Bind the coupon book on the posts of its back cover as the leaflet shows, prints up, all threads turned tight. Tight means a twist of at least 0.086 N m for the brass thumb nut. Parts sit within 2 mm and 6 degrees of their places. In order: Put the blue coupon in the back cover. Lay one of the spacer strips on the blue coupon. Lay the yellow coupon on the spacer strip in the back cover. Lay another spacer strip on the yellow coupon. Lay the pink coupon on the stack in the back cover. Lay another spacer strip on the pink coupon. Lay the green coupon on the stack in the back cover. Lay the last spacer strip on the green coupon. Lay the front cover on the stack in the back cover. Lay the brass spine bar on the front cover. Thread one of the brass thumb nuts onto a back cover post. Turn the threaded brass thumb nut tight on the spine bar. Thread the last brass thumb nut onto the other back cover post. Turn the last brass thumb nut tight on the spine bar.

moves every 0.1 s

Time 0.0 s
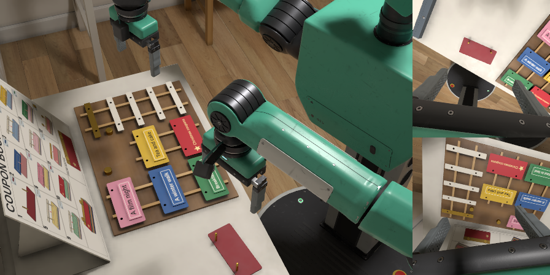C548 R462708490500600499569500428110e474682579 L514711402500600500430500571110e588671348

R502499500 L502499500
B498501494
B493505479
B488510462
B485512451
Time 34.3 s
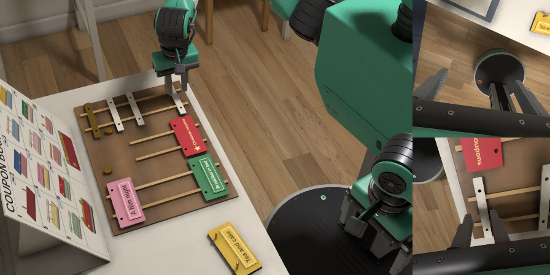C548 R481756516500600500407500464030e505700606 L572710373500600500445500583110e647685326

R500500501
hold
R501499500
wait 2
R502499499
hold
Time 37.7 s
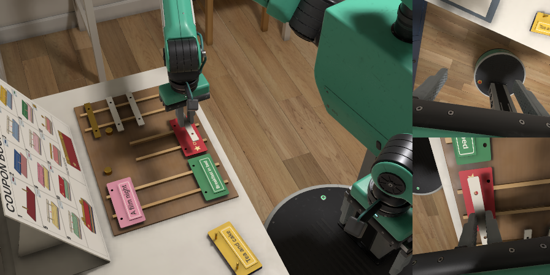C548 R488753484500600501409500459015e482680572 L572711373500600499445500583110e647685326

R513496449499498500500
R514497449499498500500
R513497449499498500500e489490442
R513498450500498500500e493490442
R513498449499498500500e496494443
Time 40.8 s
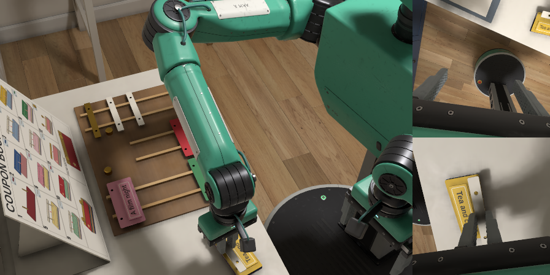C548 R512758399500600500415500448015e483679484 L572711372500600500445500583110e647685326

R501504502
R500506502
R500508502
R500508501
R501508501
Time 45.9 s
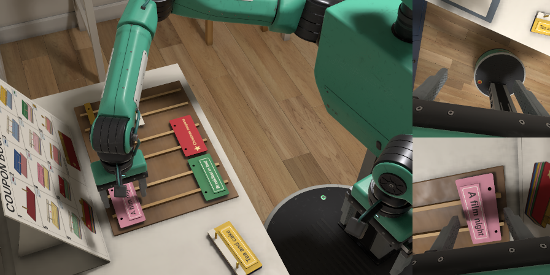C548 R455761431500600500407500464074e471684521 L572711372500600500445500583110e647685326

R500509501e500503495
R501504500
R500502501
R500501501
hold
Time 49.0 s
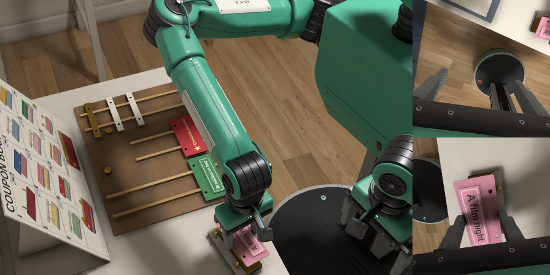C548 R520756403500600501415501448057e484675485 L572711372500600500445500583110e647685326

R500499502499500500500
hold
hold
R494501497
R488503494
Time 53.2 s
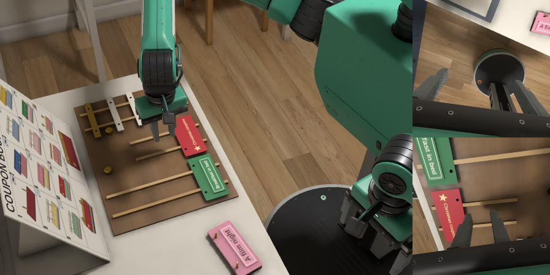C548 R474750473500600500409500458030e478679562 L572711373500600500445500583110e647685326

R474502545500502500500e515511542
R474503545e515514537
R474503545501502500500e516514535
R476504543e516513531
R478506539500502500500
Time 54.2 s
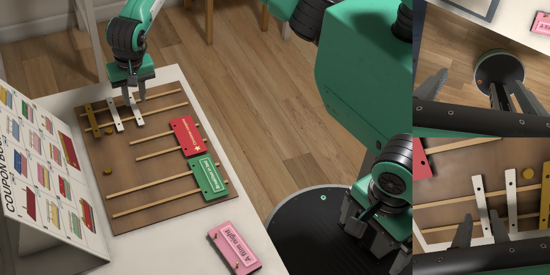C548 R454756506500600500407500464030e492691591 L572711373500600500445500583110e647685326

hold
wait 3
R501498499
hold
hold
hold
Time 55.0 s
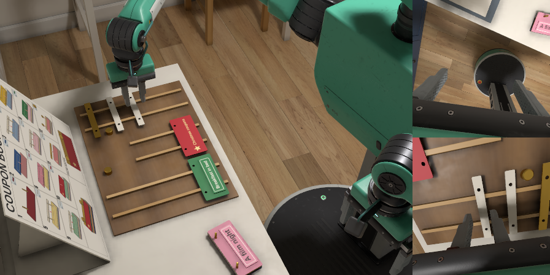C548 R454756506500600500407500464030e491691591 L572711373500600500445500583110e647685326

R500507501
R498515501
R499514501
R500509501
R501505500
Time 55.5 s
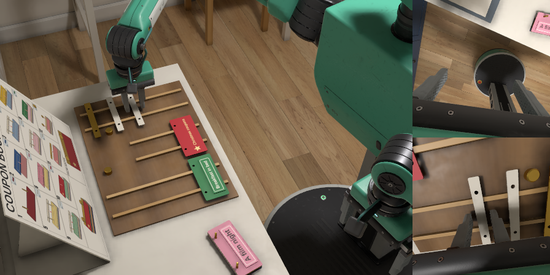C548 R453762506500600500407500464030e491692590 L572711373500600500445500583110e647685326

R501503500
hold
hold
R501499501500500500478
hold
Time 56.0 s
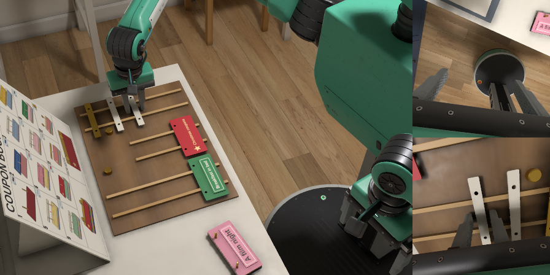C548 R453763506500600500407500464017e491692590 L572711373500600500445500583110e647685326

hold
hold
R501498500
R501494500
R502489499
R505486492500499500500
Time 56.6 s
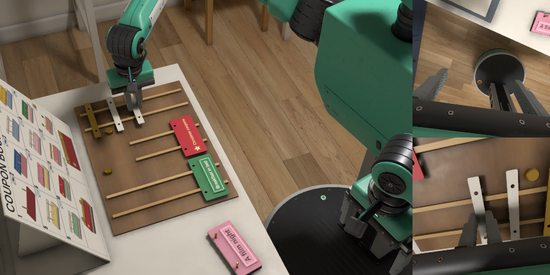C548 R454761506500600500407500464015e491692590 L572711373500600500445500583110e647685326

R509486484500498500500e493489488
R515487472500498500500e488485480
R521488463500498500500e484485472
R523491457500498500500e482484467
R524492455500498500500
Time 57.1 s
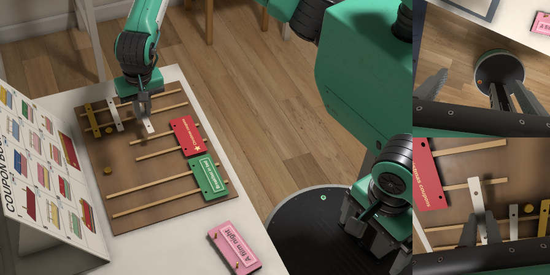C548 R462754489500600500408500461015e484684579 L572711373500600500445500583110e647685326

R525493454500498500500
R526495454499498500500
R525496454499498500500e486488455
R525496454e488487452
R525496454500498500500e490490451
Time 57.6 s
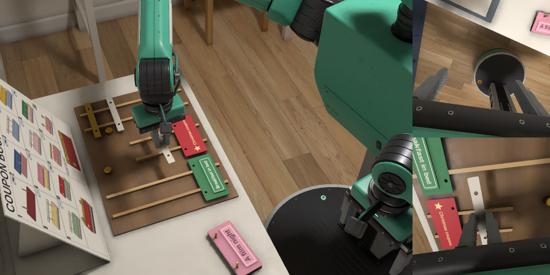C548 R476752463500600501409500458015e476677554 L572711373500600500445500583110e647685326

R525497454e492493450
R524498455499498500500e495494450
R524498455499498500500e498495450
R525499454499498500500e500497449
R525499454499498500500e503499448
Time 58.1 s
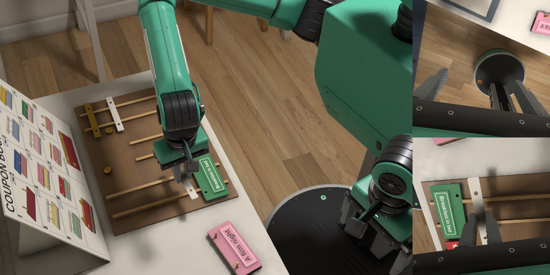C548 R489751437500600501411500454015e473674526 L572711372500600500445500583110e647685326

R524500455499498500500e505501450
R524501455499498500500e508502449
R525501454500498500500
R524502455500498501500
R522504459499498501500
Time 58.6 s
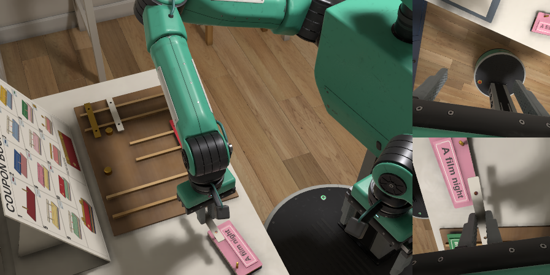C548 R503752411500600501413500451015e479674497 L572711372500600500445500583110e647685326

R520505464499498500500
R515506474499498500500
R510507483499498500500
R505505492
hold
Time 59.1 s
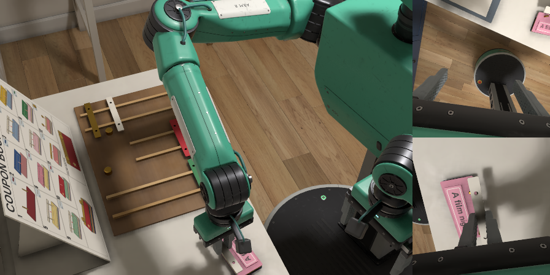C548 R510756397500600500415500448015e483678484 L572711372500600500445500583110e647685326

hold
hold
hold
hold
R499499502
R499499503
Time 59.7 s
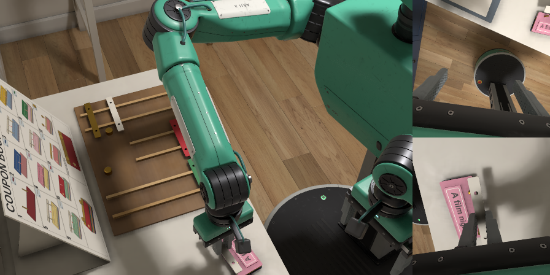C548 R510756397500600500415500448015e483678484 L572711372500600500445500583110e647685326

hold
hold
hold
R505501504
R509503507
R507503506
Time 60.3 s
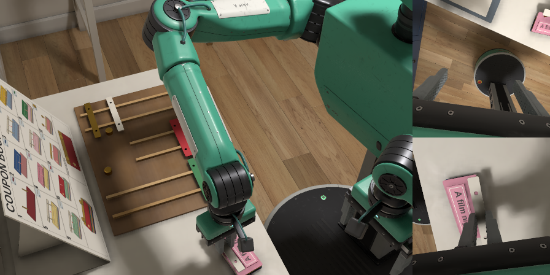C548 R512757399500600500415500448015e483678484 L572711372500600500445500583110e647685326

R502502502
R500502501
R500503501
R501503502
R501504502
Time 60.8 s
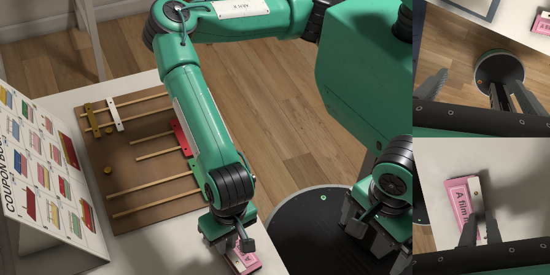C548 R512759399500600500415500448015e483679484 L572711372500600500445500583110e647685326

R500506501
R500508501e501503497
R501505501
hold
hold
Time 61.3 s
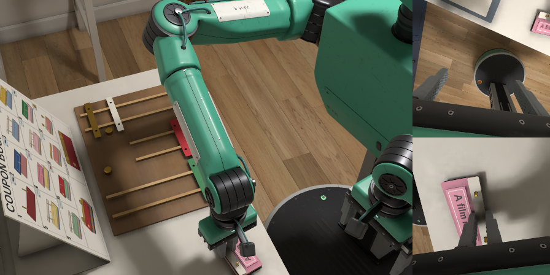C548 R512762399500600500415500448015e483680483 L572711372500600500445500583110e647685326

R500499502
R500499502500499500510
R500499501500499500508
hold
hold
R501498502
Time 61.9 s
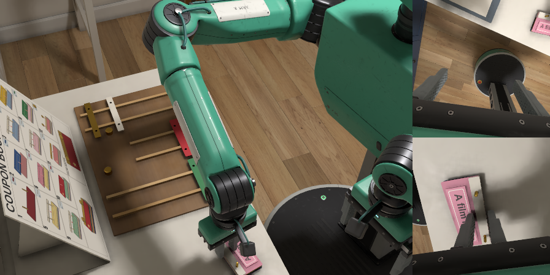C548 R512762399500600500415500447023e483680483 L572711372500600500445500583110e647685326

R501490502
R500482502500501500540
R498479508500502500540
R497480517500503500540
R494484531500504500528
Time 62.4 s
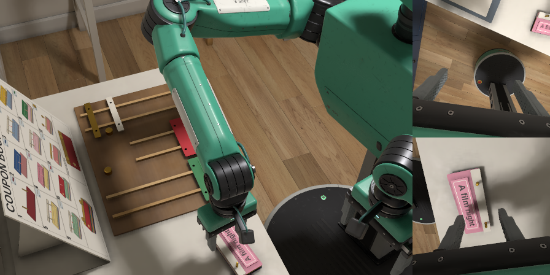C548 R512753402500600500414500450064e482675488 L572711372500600500445500583110e647685326

R492488543500504500500
R491493551500504500500
R490497554500504500500e489492547
R490500554500504500500
R491503553500504500500
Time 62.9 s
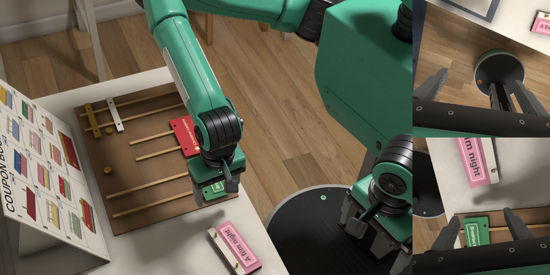C548 R506750429499600499410499456074e476670514 L572711372500600500445500583110e647685326

R491507550501504500500
R492509544501504499500
R494511532500504499500
R497512520500504500500
R499507509e500501504
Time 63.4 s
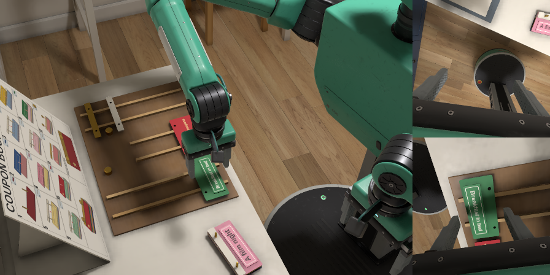C548 R503756449500600499407500464074e473674534 L572711373500600500445500583110e647685326

R500502503
hold
hold
R500507500
R500514500
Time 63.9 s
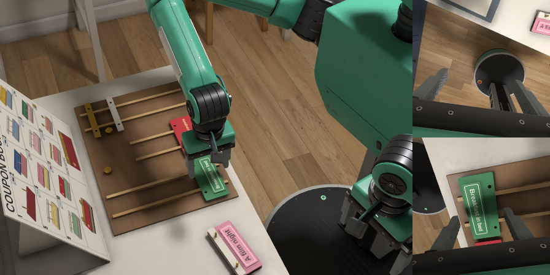C548 R502758449500600500407500464074e473674533 L572711372500600500445500583110e647685326

R500514500
R500509500
R500505501
R501503501
hold
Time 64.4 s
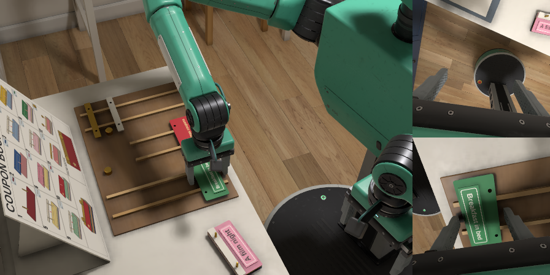C548 R502763449500600500407500464074e473677532 L572711372500600500445500583110e647685326

hold
R500499501500500500474
hold
hold
hold
R501498501
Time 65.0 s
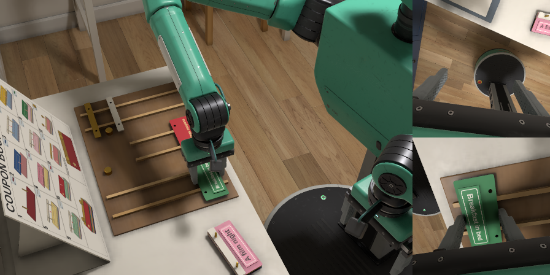C548 R502763449500600500407500464057e472677532 L572711372500600500445500583110e647685326

R501494501
R501490500
R503485495500498500500
R506482488500497500500
R510483475500496500500e504489473
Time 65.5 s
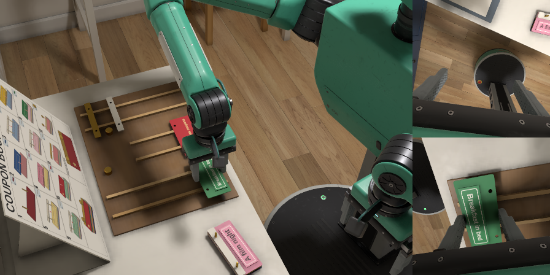C548 R503757446500600500408500462057e473674530 L572711373500600500445500583110e647685326

R514485464500496500500
R518488457500496500500
R519492454500496500500
R519496453499496500500
R519499454499496501500e513501451
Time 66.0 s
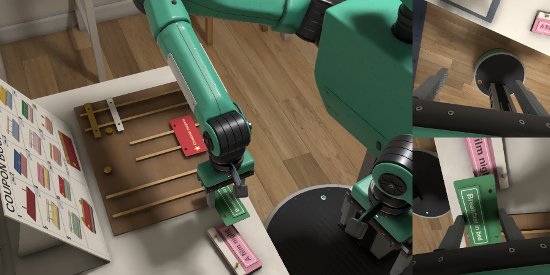C548 R513752422500600501411501455057e477672505 L572711372500600500445500583110e647685326

R518502458499496501500e514503454
R515505463499496500500e512508462
R511509474499496500500
R507511484499497500500
R503507493499498500500
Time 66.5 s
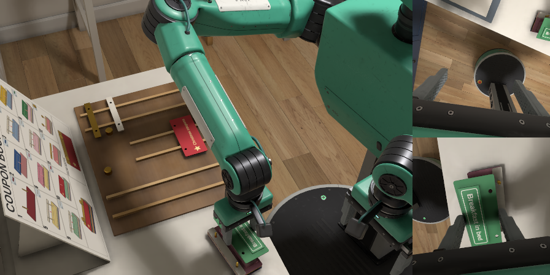C548 R520756404500600500414500448057e483675486 L572711372500600500445500583110e647685326

hold
hold
hold
R493500497
R487502494
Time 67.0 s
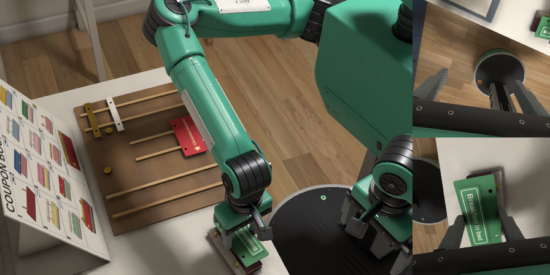C548 R519756403500600500415500448057e483676485 L572711372500600500445500583110e647685326

R491503496
R497503500
R501502501
R501502502
R500503502
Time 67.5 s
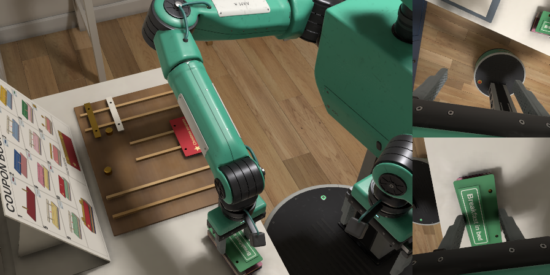C548 R517758401500600500415500448057e483677485 L572711372500600500445500583110e647685326

R500504501
R500507501
R500510501
R501505501
hold
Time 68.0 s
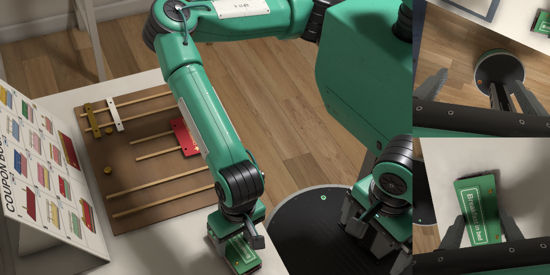C548 R516761401499600500415499448057e483679484 L572711372500600500445500583110e647685326

hold
R501503501501500499510
R501503501501500499508
R500502501500500499500
hold
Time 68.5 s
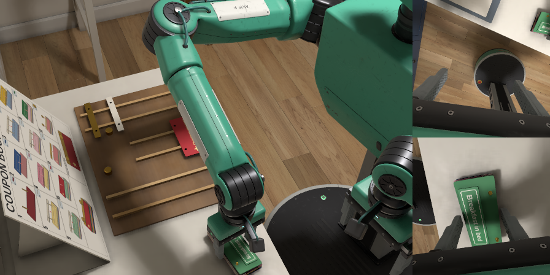C548 R516762401500600501415500448065e483679484 L572711372500600500445500583110e647685326

R501496502
R501489502
R499482502500500500465
R495481508500501500500
R489484517500502500500
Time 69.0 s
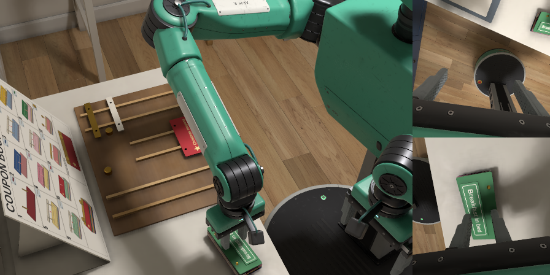C548 R516756403500600500414500448030e482676487 L572711372500600500445500583110e647685326

R481488528500502500500e490491529
R474490536500502500500e487492539
R470492541500502500500e486496544
R469494543500502500500e487499547
R469495543500502500500e490500548
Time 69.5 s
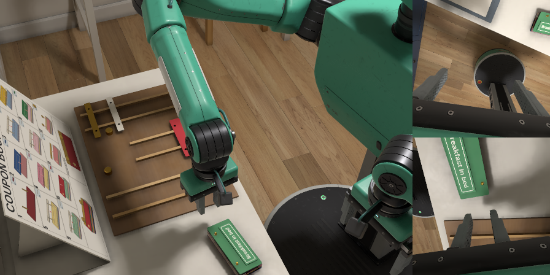C548 R501751422500600500412500452030e476673509 L572711372500600500445500583110e647685326

R469496544500502500500e492503548
R468497544501502500500e494504548
R468498544501502500500e497504547
R469499544500502500500e500505546
R469499544500502500500e502506545
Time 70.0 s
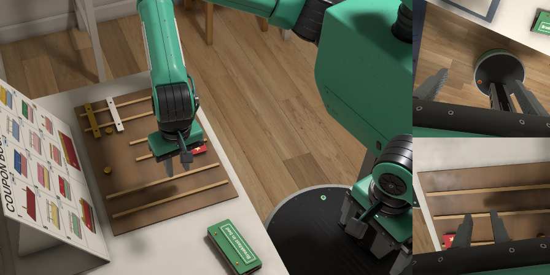C548 R483750446500600500411500455030e474674537 L572711372500600500445500583110e647685326

R469499543500502500500
R468500543501502500500
R468501544501502500500
R468501543500502500500e509509538
R469502543500502500500e510508534
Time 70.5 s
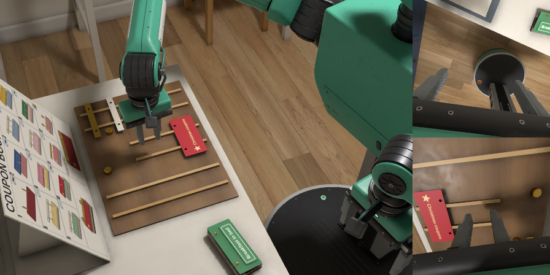C548 R465750470500600500409500458030e477679561 L572711373500600500445500583110e647685326

R469502543501502501500e510510531
R469503543500502501500e511511530
R469504542500502500500
R471505539500502500500
R475506534501502500500
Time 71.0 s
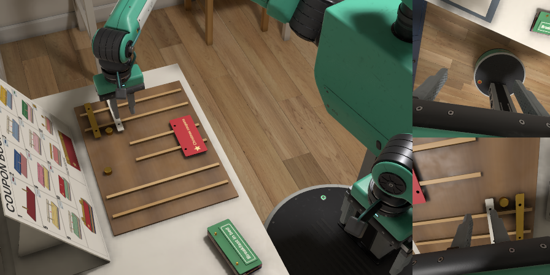C548 R448753493500600499408500462030e484686579 L572711373500600500445500583110e647685326

R482507526501502500500
R488508517500502501500
R495505509
hold
hold
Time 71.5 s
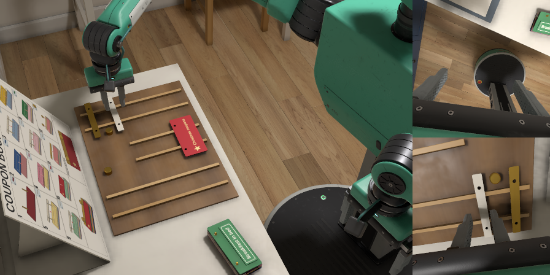C548 R442756502500600500407500464030e486689583 L572711373500600500445500583110e647685326

hold
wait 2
R501499499
hold
hold
R502499500
